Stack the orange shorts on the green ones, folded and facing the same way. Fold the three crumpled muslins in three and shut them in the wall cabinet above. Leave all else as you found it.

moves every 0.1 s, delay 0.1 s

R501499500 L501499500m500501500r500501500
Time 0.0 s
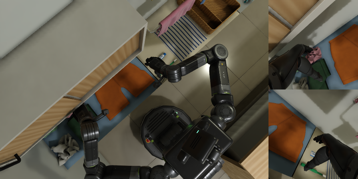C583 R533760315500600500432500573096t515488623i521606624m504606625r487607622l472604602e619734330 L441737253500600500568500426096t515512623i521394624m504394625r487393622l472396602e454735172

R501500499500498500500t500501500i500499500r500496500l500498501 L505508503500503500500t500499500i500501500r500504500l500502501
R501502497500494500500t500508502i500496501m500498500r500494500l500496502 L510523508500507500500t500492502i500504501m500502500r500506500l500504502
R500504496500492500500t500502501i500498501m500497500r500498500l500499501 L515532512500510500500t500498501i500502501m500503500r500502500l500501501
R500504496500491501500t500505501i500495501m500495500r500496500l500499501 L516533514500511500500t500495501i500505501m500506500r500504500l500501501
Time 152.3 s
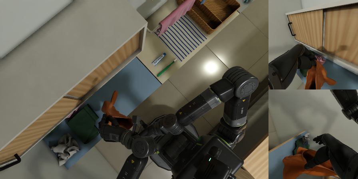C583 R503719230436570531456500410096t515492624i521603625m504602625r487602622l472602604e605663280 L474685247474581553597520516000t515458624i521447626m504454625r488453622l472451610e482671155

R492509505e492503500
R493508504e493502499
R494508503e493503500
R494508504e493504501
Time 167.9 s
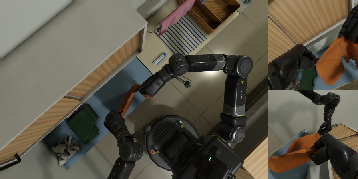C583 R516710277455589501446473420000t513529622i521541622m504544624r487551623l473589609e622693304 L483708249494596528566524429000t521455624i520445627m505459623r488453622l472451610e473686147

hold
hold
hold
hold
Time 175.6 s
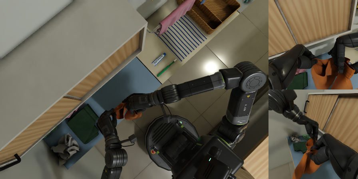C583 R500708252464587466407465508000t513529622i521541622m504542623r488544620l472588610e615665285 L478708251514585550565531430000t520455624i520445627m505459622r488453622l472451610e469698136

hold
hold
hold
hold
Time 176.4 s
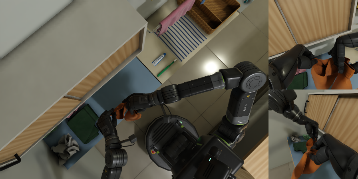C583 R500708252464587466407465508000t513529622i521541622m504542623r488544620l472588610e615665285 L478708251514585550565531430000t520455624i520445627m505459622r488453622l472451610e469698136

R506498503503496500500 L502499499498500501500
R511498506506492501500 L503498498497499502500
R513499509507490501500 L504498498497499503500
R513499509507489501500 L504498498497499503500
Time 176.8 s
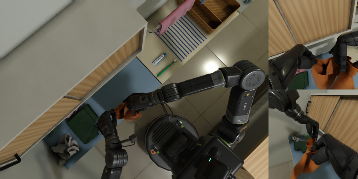C583 R501708252466588467406465504000t513529622i521541622m504542623r488544620l472588610e616668289 L478708251513586549564530430000t520455624i520445627m505459622r488453622l472451610e469697137

R511498508507489501500 L503498498496498503500
R511498507508489502500 L502499498496498503500
R510498507508489502500 L502498498496499503500
R510498507507490501500 L503498498496499503500
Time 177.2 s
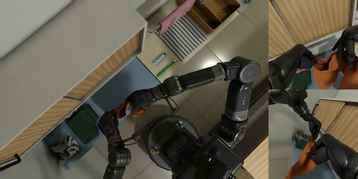C583 R506708257469591472408464482000t513529622i521541622m504542623r488544620l472588610e618677296 L479708250507590544565529430000t520455624i520445627m505459622r488453622l472451610e470695138

R509499506507490501500 L503498498497499503500
R509499506507490501500 L503499498497499502500
R508499506506489503500 L502499498497499502500
R507499506505489504500 L502499498497499503500
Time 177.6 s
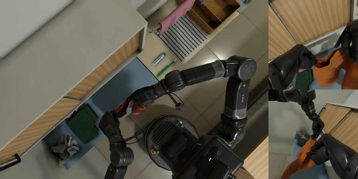C583 R510708260471593478413465465000t513529622i521541622m504542623r488544620l472588610e619683299 L479708249503592539565528429000t520455624i520445627m505459622r488453622l472451610e470693140

R507500507503489505500e501515507 L502499498497499503500
R507500507503489505500 L503499498498499502500
R506500507503488505500 L503500498498499502500
R505500507502488506500 L502500498498499503500
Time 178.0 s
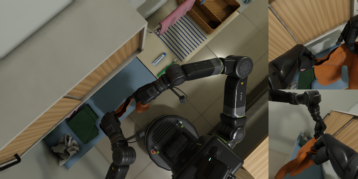C583 R513708263468592479423462449000t513529622i521541622m504542623r488544620l472588610e619689302 L480708248500593536565527429000t520455624i520445627m505459622r488453622l472451610e471691141

R504501509502489506500 L502500498498499503500
R504501509503489505500 L502500498498499503500
R503501508503489505500 L502501498497499503500
R503501508503489506500e491520505 L502501498497499502500e502494502
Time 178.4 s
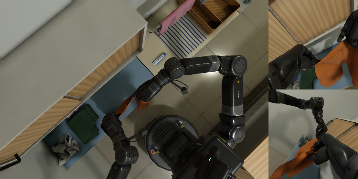C583 R514709267465591476436458436000t513529622i521541622m504542623r488544620l472588610e618697305 L480709248495594533565528429000t520455624i520445627m505459622r488453622l472451610e471690142

R502502508503489506500e491520504 L502501498498499502500
R501503509502488505500 L502501498498499503500
R500502509502488505500 L502502498498499503500
R500501508503490505500e487516501 L502502498498499502500
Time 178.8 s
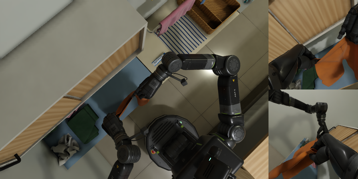C583 R514710270461588474452456424000t513529622i521541622m504542623r488545621l472588610e614704306 L480710247491595529565528429000t520455624i520445627m505459622r488453622l472451610e472688143

R501500504502494503500r501498499e492511500
Re496505500
R502497500500500501500
L500500498
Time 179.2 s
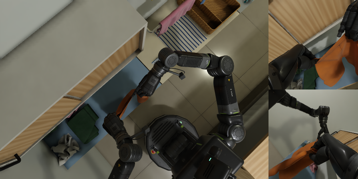C583 R514710272460587472462456419000t513529622i521541622m504542623r488546621l472588610e611708306 L481711247489596528565528429000t520455624i520445627m505459622r488453622l472451610e472687144

hold
hold
hold
hold
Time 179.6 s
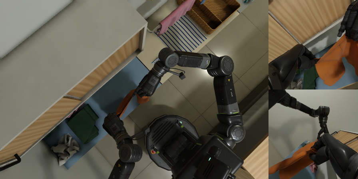C583 R514711273460587472462456419000t513529622i521541622m504542623r488546621l472588610e611708306 L481711247489596528565528429000t520455624i520445627m505459622r488453622l472451610e472688144

hold
hold
hold
hold
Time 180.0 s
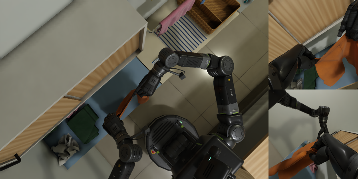C583 R514711273460587472462456419000t513529622i521541622m504542623r488546621l472588610e611708306 L481711247489596528565528429000t520455624i520445627m505459622r488453622l472451610e472688144

hold
hold
hold
hold
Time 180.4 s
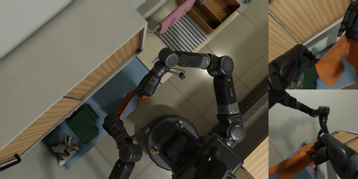C583 R514711273460587472462456419000t513529622i521541622m504542623r488546621l472588610e611708306 L481711247489596528565528429000t520455624i520445627m505459622r488453622l472451610e472688144

hold
hold
hold
hold
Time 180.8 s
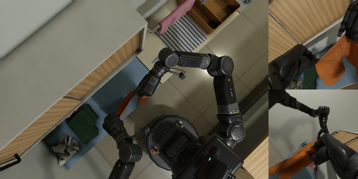C583 R514711273460587472462456419000t513529622i521541622m504542623r488546621l472588610e611708306 L481711247489596528565528429000t520455624i520445627m505459622r488453622l472451610e472688144

R499507503498501501500 L499507500501500502500
R497516507496502502500 L497516502503500503500
R495521509495503502500 L495520504504500504500
R494519510496503502500 L495519505504500504500
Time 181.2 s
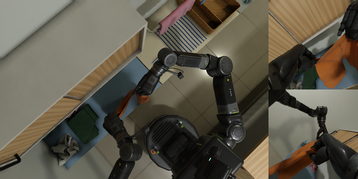C583 R513716274458585469462452421000t513529622i521541622m504542623r488547622l472588610e611712307 L480715248487594530564531430000t520455624i520445627m505459622r488453622l472451610e471690143

R494517510496503503500e499522501 L495518505504500504500
R494516511495503503500 L493517505504500504500
R494516512495504503500 L492516507504500504500
R493515513495505503500 L490515508505500505500
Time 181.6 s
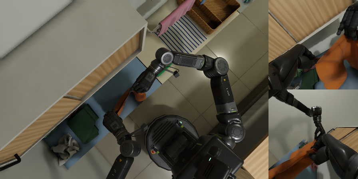C583 R509724278454582465461446425000t513529622i521541622m504543623r488548622l472588610e611720307 L477723251481592535562539432000t520455624i520445627m505459622r488453622l472451610e469694144

R491514514496506503500 L489515509506500505500e497510502
R491514514496507503500 L488514510506500505500
R490513515495507503500 L487514511505500505500
R491512516495507503500e497519497 L486513512505500505500
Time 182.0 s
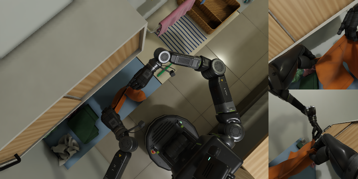C583 R505730283449578463458440432000t513529622i521541622m504543623r488549622l472588610e610727307 L472729256475587543559548435000t520455624i520445627m505459622r488453622l472451610e468699146

R490513516496507503500 L486514512506500506500
R490513516496507503500 L486514512505500506500
R490512515497507503500 L486515511504500504500
R491512515499508502500 L486514510
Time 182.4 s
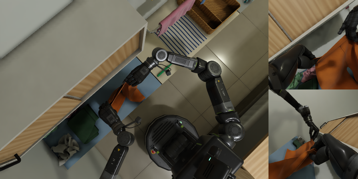C583 R500736289443574463456435439000t513529622i521541622m504543623r488549623l472588610e608734306 L467735263469582548555557439000t520455624i520445627m505459622r488453622l472451610e467704149

R491512515501509500500t504516495 L486514510
R491511514502509499500 L486514510
R491511515502509499500 L486515510499499500500
R491511515502509499500 L485515510e500506510
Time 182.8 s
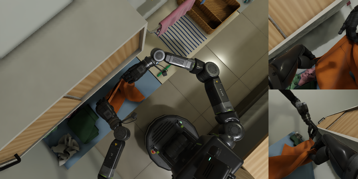C583 R495742294440574470449436442000t513529622i521541622m504543624r488550623l472588610e607737305 L462741268469581550555558440000t520455624i520445627m505459622r488453622l472451610e466709153

R491511515502509499500 L485515510e500506509
R491511515503509499500 L485515509e500508509
R491512515503509499500 L486515509499500500500
R491511515502510500500 L485515509
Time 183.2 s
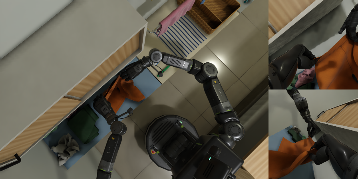C583 R490749299440577478443439445000t513529622i521541622m504543624r488551623l472588610e605737304 L457747274469582549555557439000t521455624i520445627m505459622r488453622l472451610e466711158

R491511515502510499500 L485515509499499499500
R491511515503510499500e498497500 L485516509499499499500
R491511516504510498500 L485516508498499499500
R492512516504511496500 L485516508496500498500
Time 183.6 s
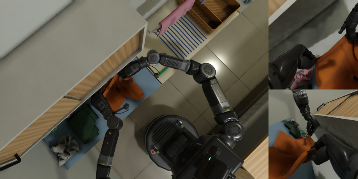C583 R485755304440579487436442450000t513529622i521541622m504544624r488551623l472588610e602738304 L452754279471583548557555439000t521455624i520445627m505459622r488453622l472451610e466715163

R491512516504511495500r501493496 L485516508496500497500
R491512516504512495500 L485516508496499497500e503502513
R491513516505512495500 L484516508496499498500e504501515
R492512516505511495500r500493496 L485515508496500498500e504502515
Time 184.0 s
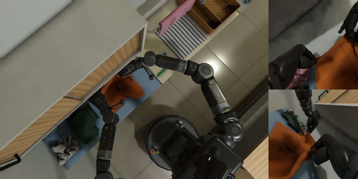C583 R480762309445584499425451456000t513529622i521541622m504544624r488552623l472588610e599735303 L448761284475587543559549436000t521454624i520444627m505460622r488453622l472451610e468716168

R492512515504511495500 L485516507496499497500e505503515
R492514515504511495500 L485517506496499497500
R491513516505512495500 L485517506496499497500m500502499
R492514516505512495500r501493497 L485520506495499497500
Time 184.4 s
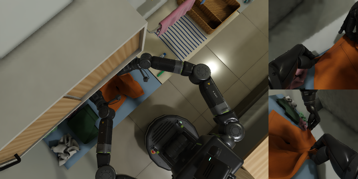C583 R476768313453588511416460462000t513530622i521541622m504544624r488553623l472588610e594732301 L443768289480590539561543433000t521454624i520444627m505460622r488453622l472451610e470717175

R493513516504511494500 L485519506494499496500
R494514517503511493500 L485518505494500496500
R494514516503511493500 L485518504493500496500
R495513516503511493500r500492496 L486518503493499496500
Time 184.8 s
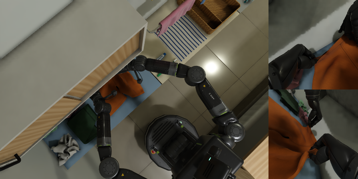C583 R471776318464591520409470472000t513530622i521541622m504545624r488555624l472588610e586729298 L439776294486594532563533430000t522454623i520444627m505461622r488453622l472451610e473719184

R498507513 L490511500496499497500
R502501510502505499500 L493504496
Rr500492496
hold
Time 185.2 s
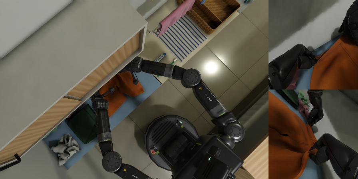C583 R469779320470592524406476477000t513530622i521541622m504545624r488555624l472588610e580728295 L438780296490595528565528429000t522454623i521444627m505461621r488453622l472451610e476721190

R504498507t504515496r500493497
R502498504t504511497i499497498m501500498r500498498l500498501 L497501495
R500498500t503509500i500508502m500506500r499502499l499485502 L499501497t499474486i499522491l500499500
R500497499t502500502i501518503m500517502r499505499l500482500 Lt496484491i499515494m499494501r499495500l499495500
